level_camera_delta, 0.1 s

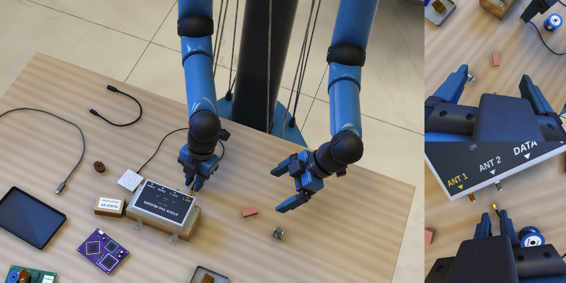R 31 1457 875, -8 99 -12, -83 0 56, 20. L 243 1370 809, -57 82 -4, -6 1 100, 94. Base. Camera 1495, 4 82 57, 100 -5 0

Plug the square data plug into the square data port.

R493464514499499499503 L500500500 B500500500
